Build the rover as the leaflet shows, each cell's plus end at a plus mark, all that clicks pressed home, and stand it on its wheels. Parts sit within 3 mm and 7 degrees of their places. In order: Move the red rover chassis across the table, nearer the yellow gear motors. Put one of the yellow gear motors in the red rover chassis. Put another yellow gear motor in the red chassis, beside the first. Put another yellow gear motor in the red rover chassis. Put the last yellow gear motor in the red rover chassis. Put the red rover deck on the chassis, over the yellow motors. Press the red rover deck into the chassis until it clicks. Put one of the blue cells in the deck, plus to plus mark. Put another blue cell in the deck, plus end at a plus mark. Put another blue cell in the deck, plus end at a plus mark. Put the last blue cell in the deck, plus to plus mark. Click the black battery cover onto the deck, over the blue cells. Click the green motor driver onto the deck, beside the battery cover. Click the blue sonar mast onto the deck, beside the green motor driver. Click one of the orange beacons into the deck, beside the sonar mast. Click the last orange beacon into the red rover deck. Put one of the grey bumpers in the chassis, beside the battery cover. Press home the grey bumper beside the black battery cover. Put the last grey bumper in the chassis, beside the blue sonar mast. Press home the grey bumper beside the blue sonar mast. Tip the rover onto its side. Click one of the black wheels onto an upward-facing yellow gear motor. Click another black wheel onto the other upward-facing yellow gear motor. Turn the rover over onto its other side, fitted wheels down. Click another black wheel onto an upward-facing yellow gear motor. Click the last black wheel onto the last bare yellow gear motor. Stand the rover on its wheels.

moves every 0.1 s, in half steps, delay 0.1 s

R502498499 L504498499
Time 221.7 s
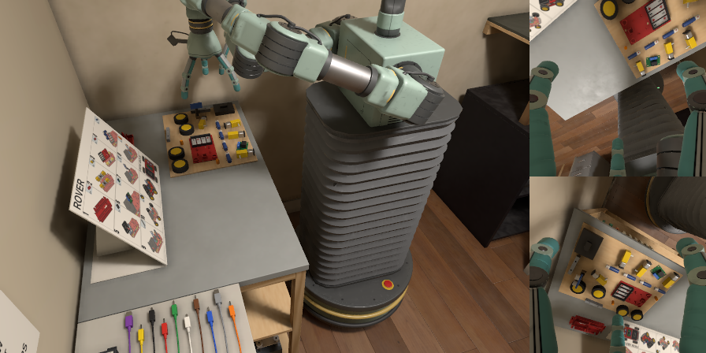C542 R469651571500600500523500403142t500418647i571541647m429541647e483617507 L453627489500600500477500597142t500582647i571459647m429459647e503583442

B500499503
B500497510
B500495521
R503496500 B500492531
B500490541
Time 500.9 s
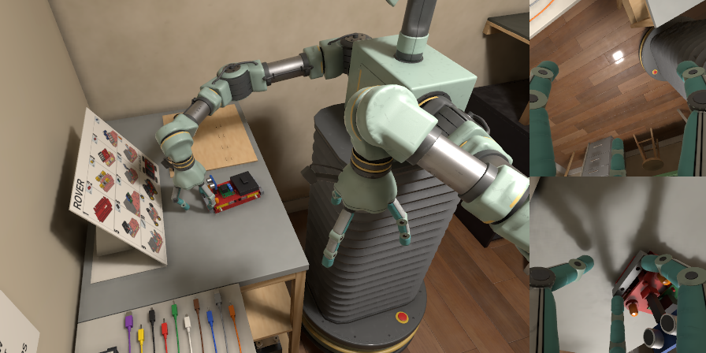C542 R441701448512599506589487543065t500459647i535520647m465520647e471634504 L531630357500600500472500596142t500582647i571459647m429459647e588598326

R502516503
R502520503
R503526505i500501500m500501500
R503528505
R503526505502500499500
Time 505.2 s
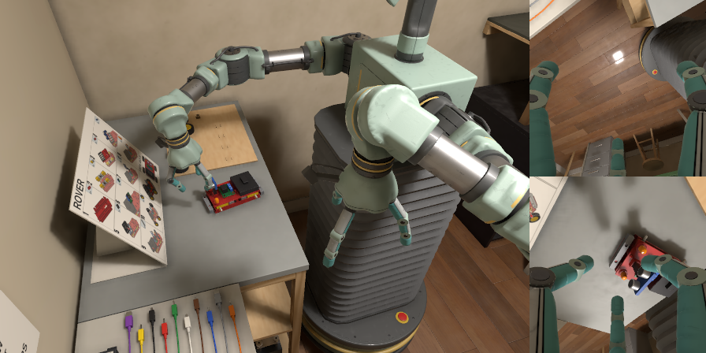C542 R443678449513599506589486543066t500459647i535520647m464520647e470619510 L532630357500600500472500596142t500582647i571459647m429459647e588598326

R600474593
R613488601
R618496605
R618502605
R613510601
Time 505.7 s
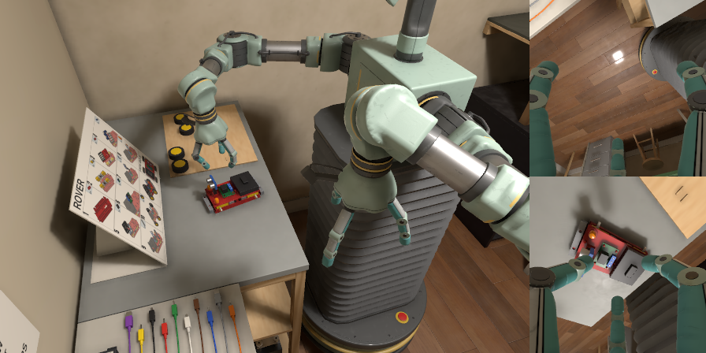C542 R463674467512599506589486543066t500459647i535520647m464520647e470620534 L532630357500600500472500596142t500582647i571459647m429459647e589598326

R588532580
R561548555
R534546530
hold
hold
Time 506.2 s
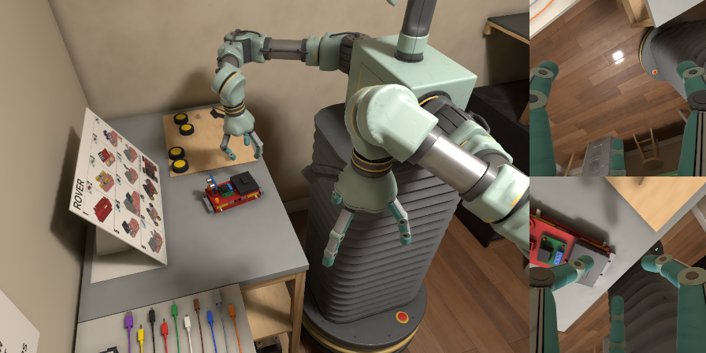C542 R477680479513599506589485543066t500459647i535520647m464520647e473626546 L531630357500600500472500596142t500582647i571459647m429459647e588598326

hold
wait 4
R501500502
hold
hold
B501499505
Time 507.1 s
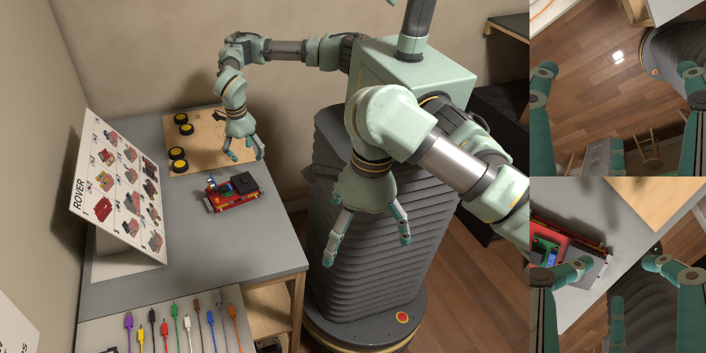C542 R477682479513599506589485543066t500459647i535520647m464520647e473627546 L531630357500600500472500596142t500582647i571459647m429459647e588598326

B503495519
B505490536
B507487545
B507488542
B504492528
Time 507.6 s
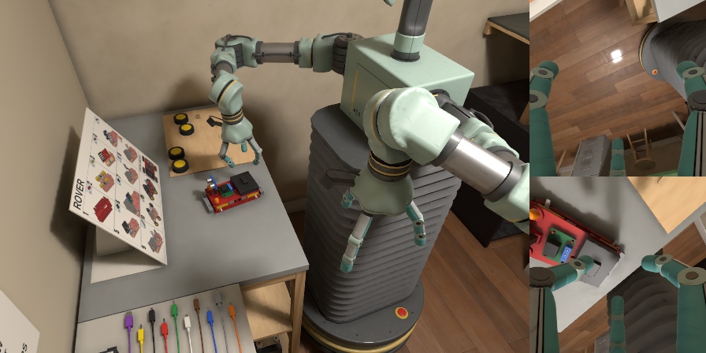C542 R473682471513599508584485552066t500459647i535520647m464520647e461627536 L540630356500600500462500593142t500582647i571459647m429459647e601598331

hold
hold
hold
hold
hold
